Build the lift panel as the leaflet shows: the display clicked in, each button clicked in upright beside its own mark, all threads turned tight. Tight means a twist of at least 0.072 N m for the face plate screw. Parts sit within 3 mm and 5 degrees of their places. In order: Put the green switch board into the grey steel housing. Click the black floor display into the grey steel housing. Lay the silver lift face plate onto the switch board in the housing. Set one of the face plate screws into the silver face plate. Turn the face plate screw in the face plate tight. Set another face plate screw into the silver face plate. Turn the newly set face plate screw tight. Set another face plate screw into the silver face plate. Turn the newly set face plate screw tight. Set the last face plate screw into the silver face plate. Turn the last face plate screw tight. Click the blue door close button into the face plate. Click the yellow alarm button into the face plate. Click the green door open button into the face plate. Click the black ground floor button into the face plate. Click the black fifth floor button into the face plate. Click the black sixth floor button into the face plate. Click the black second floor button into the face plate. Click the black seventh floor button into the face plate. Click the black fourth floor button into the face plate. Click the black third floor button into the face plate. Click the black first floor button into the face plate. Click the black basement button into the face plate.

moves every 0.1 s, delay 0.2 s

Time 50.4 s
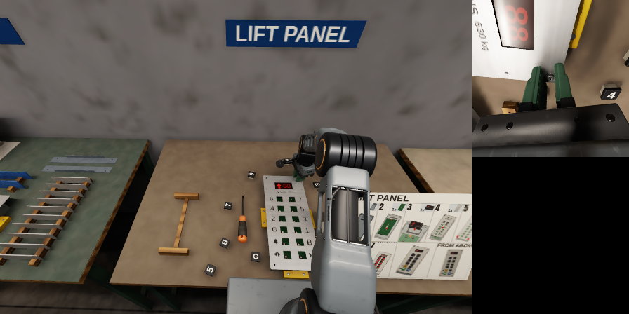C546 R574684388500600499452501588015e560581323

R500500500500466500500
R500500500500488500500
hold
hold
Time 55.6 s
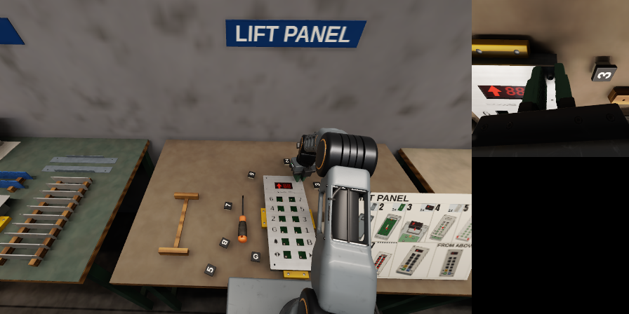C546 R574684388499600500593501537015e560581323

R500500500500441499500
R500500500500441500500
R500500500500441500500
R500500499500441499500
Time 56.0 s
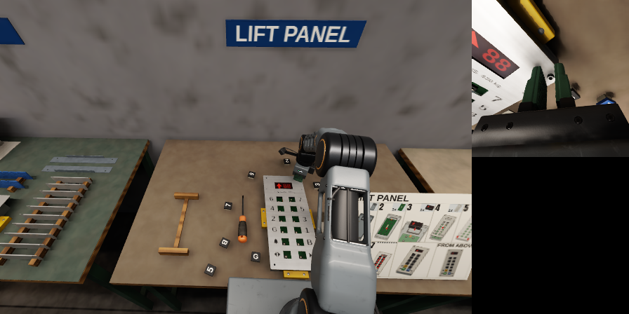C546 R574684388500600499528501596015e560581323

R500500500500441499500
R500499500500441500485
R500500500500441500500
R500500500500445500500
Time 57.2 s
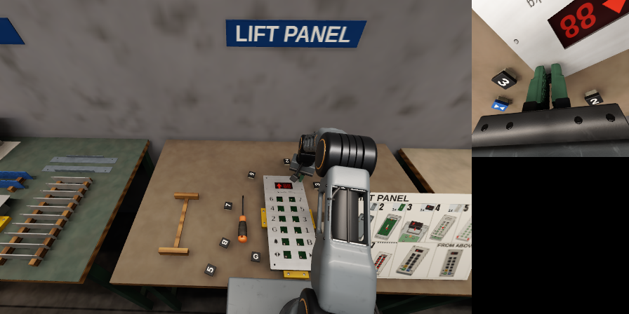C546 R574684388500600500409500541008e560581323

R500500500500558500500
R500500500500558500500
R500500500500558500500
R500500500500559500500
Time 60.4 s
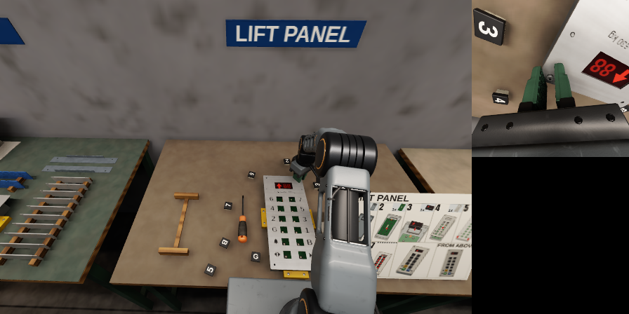C546 R574684388501600501433501426015e560581323

R500500500500441500500
R500500500500441500500
R500500500500442499500
R500500500500441499500
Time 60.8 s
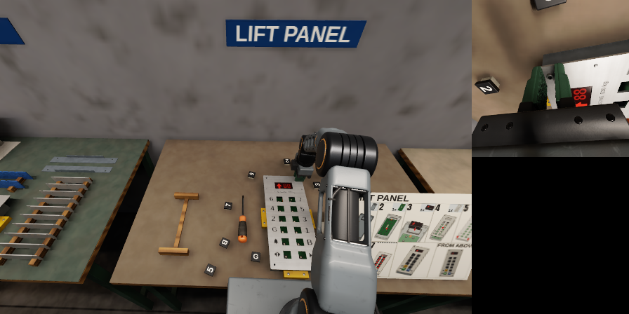C546 R574684388499600501516501401015e560581323

R500500500500440500500
R500500500500441500500
R500500500500441499500
R500500500500441499500
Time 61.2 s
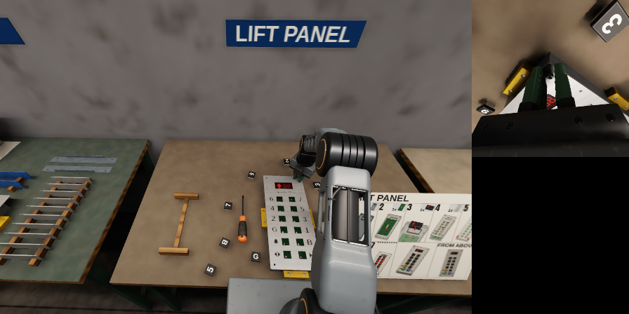C546 R574684388499600501587501451015e560581323

R500500500499441500500
R500500500499441500500
R500500500500441500500
R500500500500441500500
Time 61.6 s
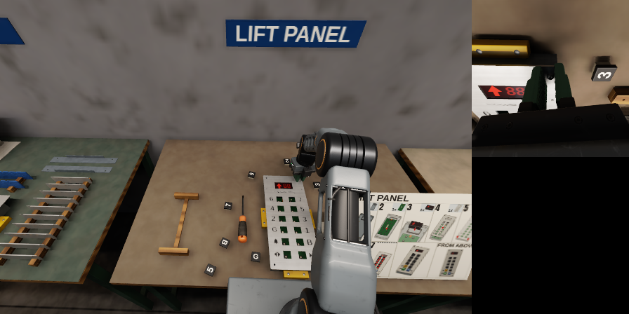C546 R574684388499600499593501537015e560582323

R500500500500441500500
R500500500500441500500
R500499500500440500500
R500499500501441500500
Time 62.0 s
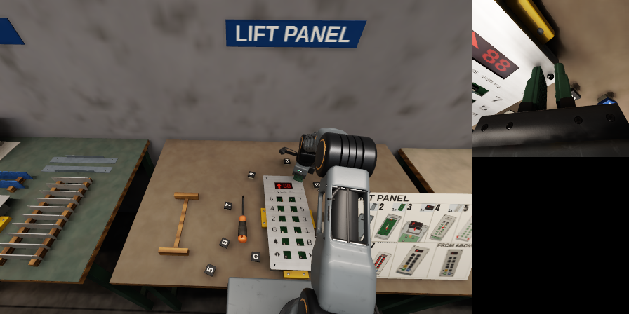C546 R574684388499600499529501596015e560582323

R500500500501441500500
R500500499500441499485
R500500500500441499500
R500500500500445500500
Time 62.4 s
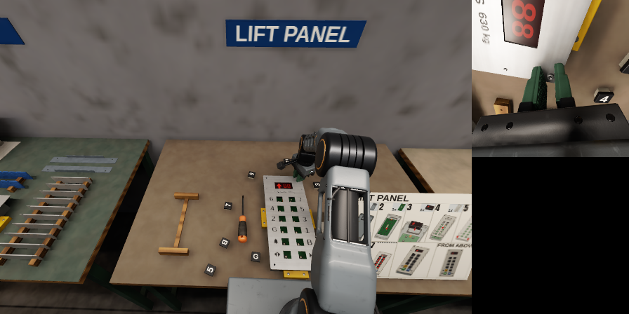C546 R574684388500600499443501582015e560581323

R501500500500465500500
hold
hold
hold
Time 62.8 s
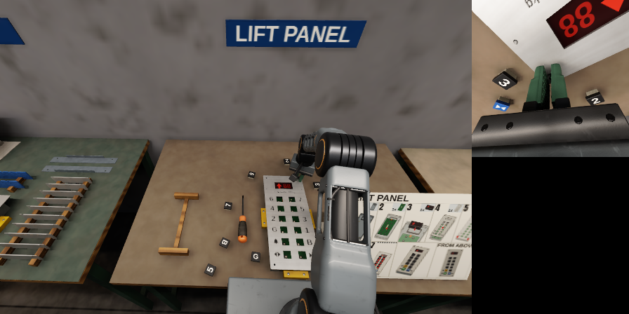C546 R574684388501600500409501542007e560581323

R500500500500500500500
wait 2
R500500500500525500500
R500500500500549500500
R500500500500558500500
R500500500500558500500
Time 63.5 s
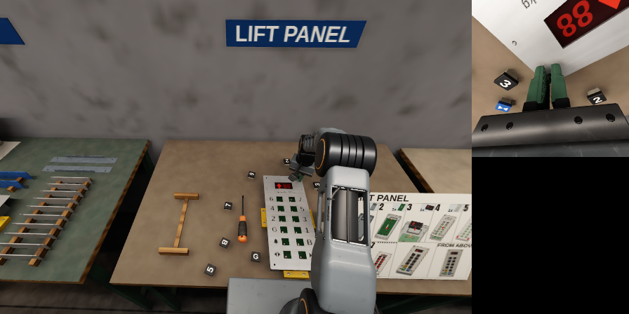C546 R574684388501600500423501564007e560581323

R500500500500558500500
R500500500500559501500
R500500499500558501500
R500500499500558500500
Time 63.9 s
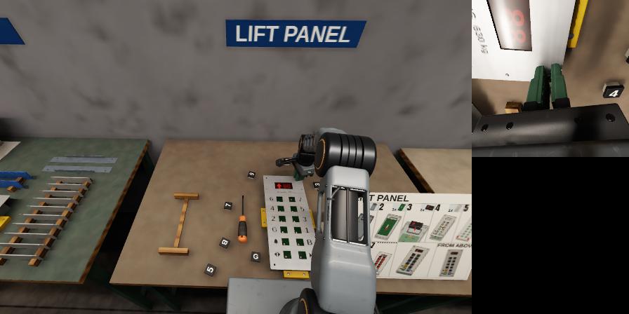C546 R574684388500600499500501600007e560582323

R500500499500558500500
R500500499500558500500
R500500499500559500500
R500500499500558501500
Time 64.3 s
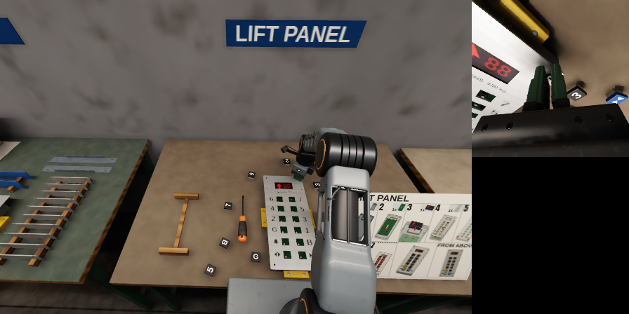C546 R574684389500600500577500563007e560581323

R500500499500558501500
R500500499500559501500
R500500499500559501500
R500500499500558501500
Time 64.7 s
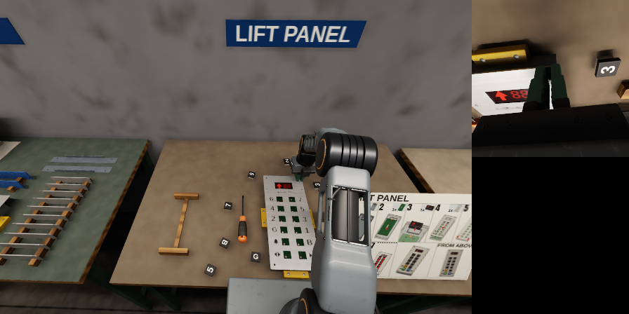C546 R574684389499600501598501480007e560581323

R500500499499558501500
R500500499499559500500
R500500499500559500500
R500500499500559500500
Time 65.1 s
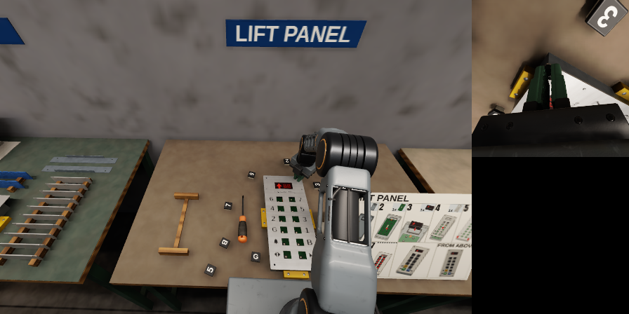C546 R574684388499600500547501412007e560581323

R499500500500558500500
R500500500500558500500
R500500500501558500500
R500500500501559500500
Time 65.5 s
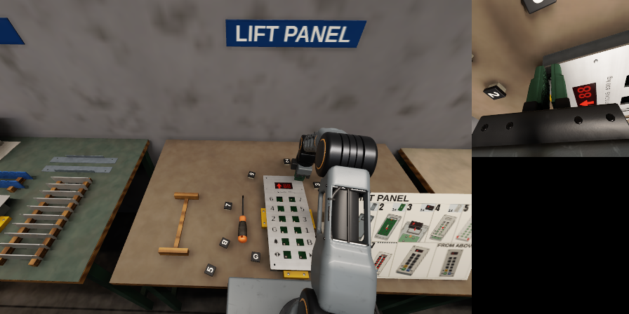C546 R574684388501600500461500408007e560581323

R500500500500559501500
R500500500500555501510
R500500500500537500508
hold
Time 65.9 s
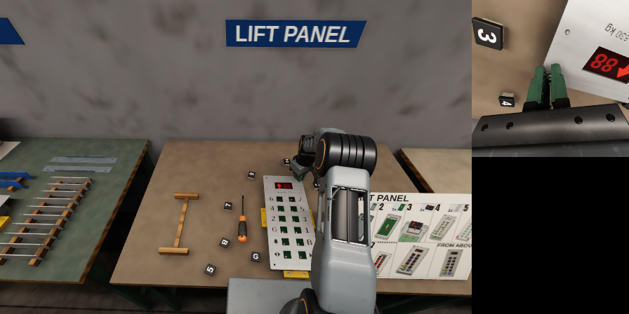C546 R574684388500600500404500472007e560581323

R500500500500482500500
R500500500500455500500
R500500500500442500500
R500500500500440500500
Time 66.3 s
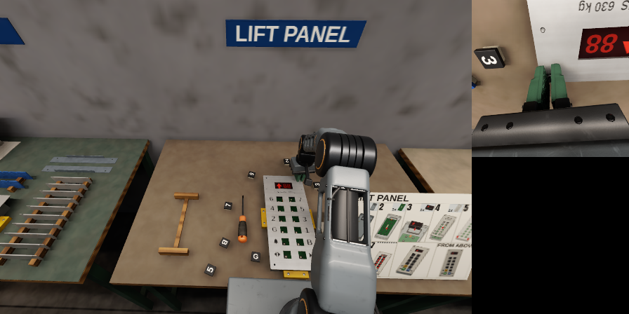C546 R574684388500600500404500473007e560581323

R500500500500441500500
R500501500500441500500
R500500500500440500500
R500500500501440500500
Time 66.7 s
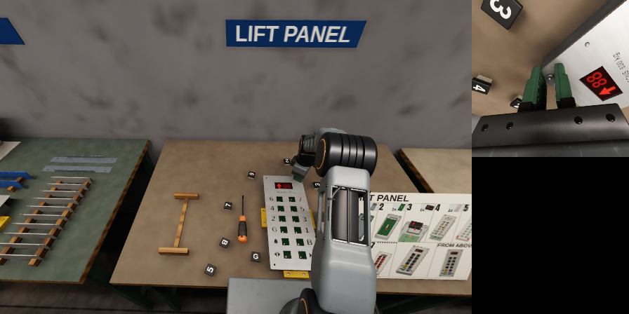C546 R574684388500600500460500408015e560581323

R500500500501441500500
R500500500500442499500
R500499500500440499500
R500500500500441500500
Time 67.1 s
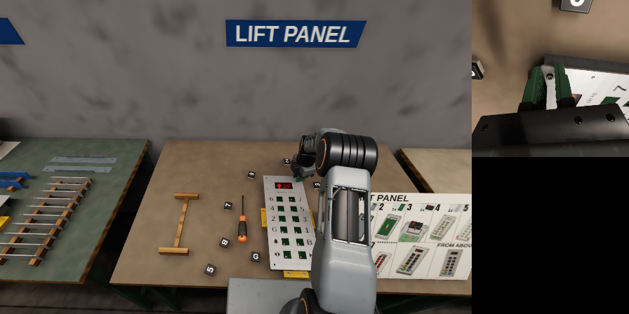C546 R574684388499600501548501412015e560581323

R500500500500441500500
R500500500500441499500
R500500500500441499500
R500500500500441500500
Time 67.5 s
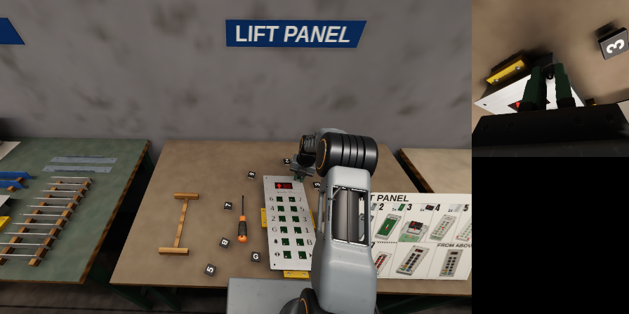C546 R574684388499600500598501482015e560581323

R500500500499441500500
R500500500500441499500
R500500500500441500500
R500500500500441500500
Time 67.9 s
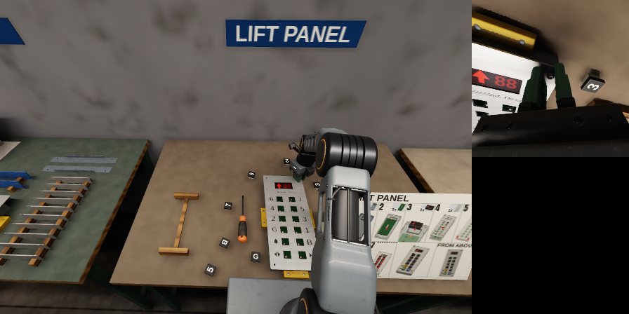C546 R574684388499600499575501566015e560581323

R500500500500441500500
R500500500500441499500
R500500500500441499500
R500500500500441500485
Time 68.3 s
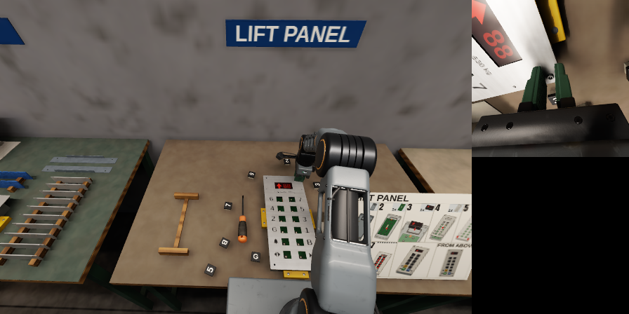C546 R574684388500600499495501600015e560582323

R500499500500441500500
R500499500500445500500
R500500499500466500500
R500500500500488500500
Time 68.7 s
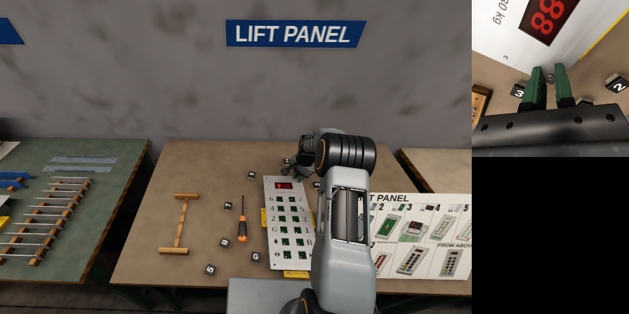C546 R574684389501600500420501560012e560581323

R500500500500498500500
hold
hold
hold
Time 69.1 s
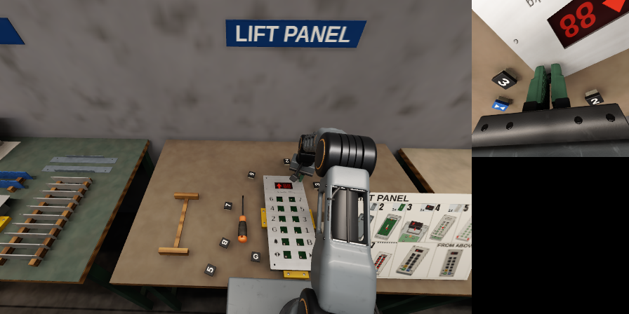C546 R574684388501600500409501542007e560581323

R500501500500525500500
R500501500500550500500
R500501500500558500500
R500501500500558500500
R500501499500558501500
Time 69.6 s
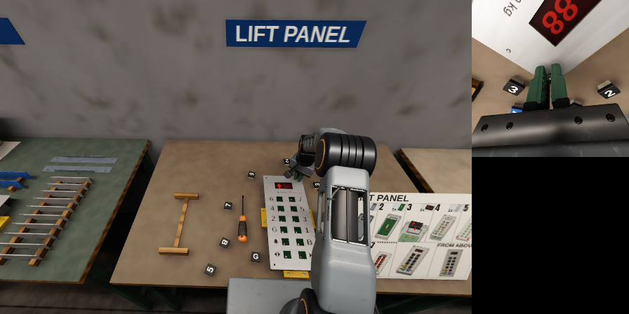C546 R574684389501600499439501579007e560581323

R500501499500559501500
R500501499500559500500
R500501499500558500500
R500501499500558500500
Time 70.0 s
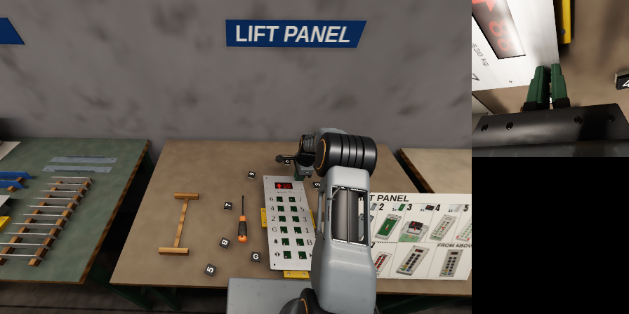C546 R574684388500600500522500598007e560581323

R500501499499559501500
R500501499500558501500
R500500499500558501500
R500500499500559501500
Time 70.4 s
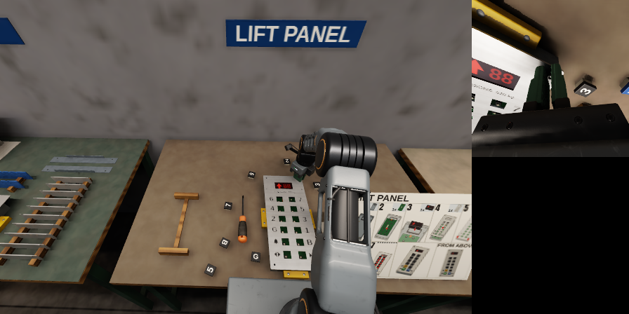C546 R574684389499600500590501544007e560581323

R500501499499559500500
R500501499499558500500
R500501499500558501500
R500501500500558501500
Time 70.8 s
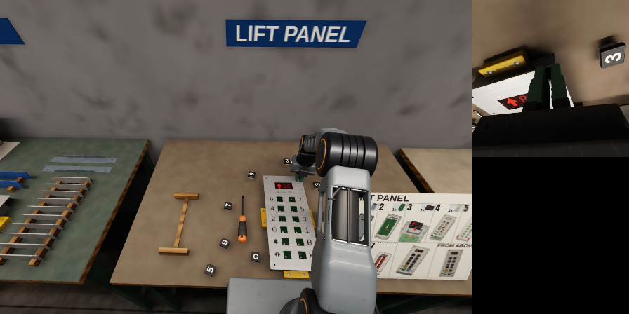C546 R574684389500600500591500459007e560581323

R500500500500559500500
R500501500500559500500
R500501500500559500500
R500500500500559500500
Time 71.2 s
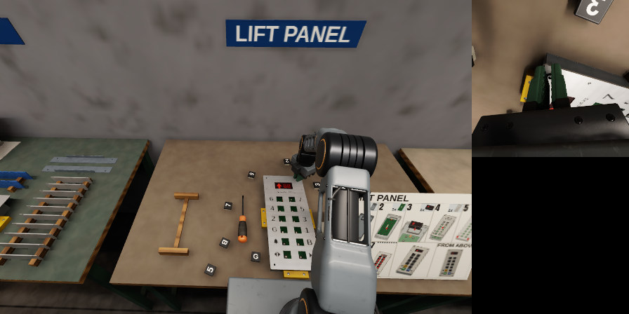C546 R574684389500600501526501403007e560581323

R500500500500559500500
R500500500501559500500
R500500500501558500500
R500500500500558501500
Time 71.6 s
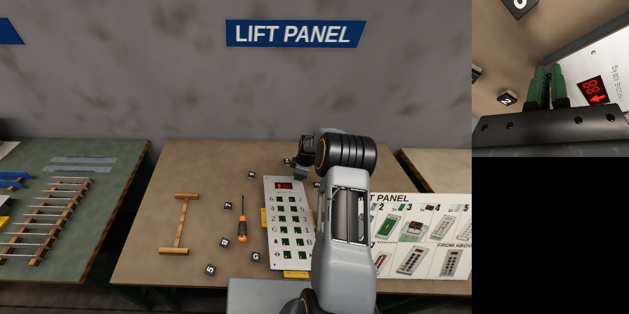C546 R574684388501600500441501419007e560581323

R500500500500555501510
R500500500500538500508
hold
R500500500500483500500
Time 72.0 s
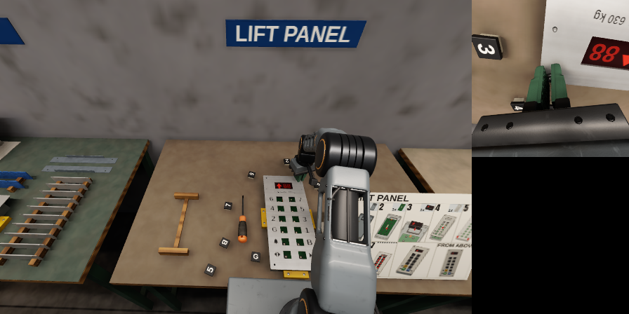C546 R574684388500600500401500488007e560581323

R500500500500457500500
R500500500500446500500
R500500500500444500500
R500500500500443500500
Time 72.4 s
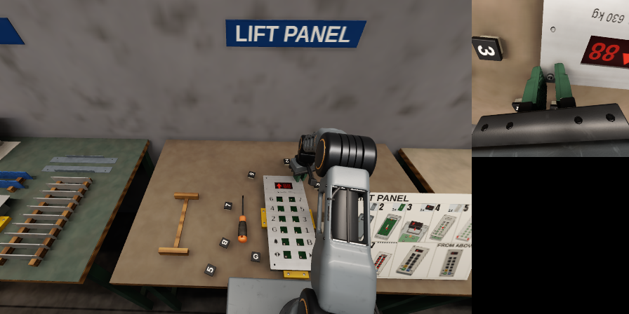C546 R574684388500600500411500454015e560581323

R500500500500443500500
R500500500500444500500
R500500500500443500500
R500500500500444500500
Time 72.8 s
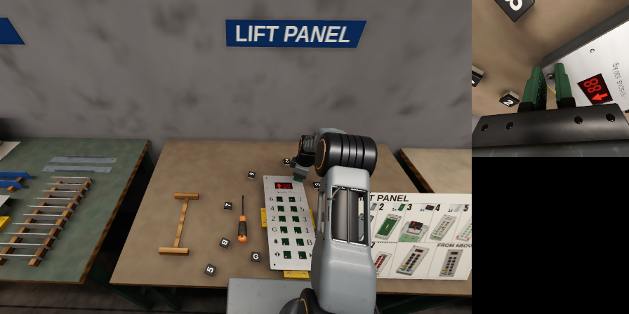C546 R574684388500600500476500403015e560581323

R500500500500444500500
R500500500500443500500
R500500500500444500500
R500500500500444500500
